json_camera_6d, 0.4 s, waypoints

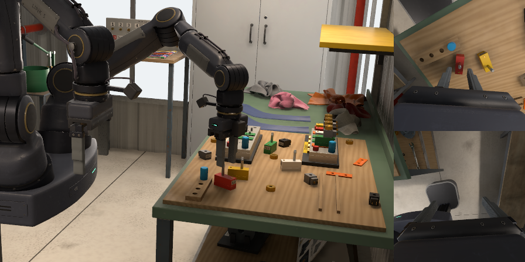R -207 53 1104, -4 96 27, -22 26 -94, 110. L 78 78 1493, -4 96 27, 66 -17 73, 38. Base. Camera 562, 4 -96 -27
{"right": {"position": [-0.207, 0.053, 1.104], "rotation": [0.976, 0.097, -0.197, -0.216, 0.259, -0.941], "gripper": 0.110}, "left": {"position": [0.078, 0.078, 1.493], "rotation": [-0.747, -0.210, 0.631, 0.663, -0.172, 0.728], "gripper": 0.038}, "base": [0.000, 0.000, 0.000]}

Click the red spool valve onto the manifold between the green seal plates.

{"right": {"position": [-0.207, 0.053, 1.104], "rotation": [0.976, 0.097, -0.197, -0.215, 0.259, -0.941], "gripper": 0.110}, "left": {"position": [0.076, 0.126, 1.507], "rotation": [-0.747, -0.210, 0.631, 0.663, -0.172, 0.728], "gripper": 0.038}, "base": [0.000, 0.000, 0.000]}
